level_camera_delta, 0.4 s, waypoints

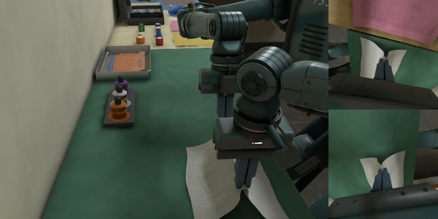R 129 370 670, 0 98 -17, 100 1 5, 2. L 129 369 466, -2 98 17, -100 -1 -5, 2. Base. Camera 449, -1 45 89, 100 1 0

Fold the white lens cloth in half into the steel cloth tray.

R499453500500500498498 L499453501500501499498 B500500500
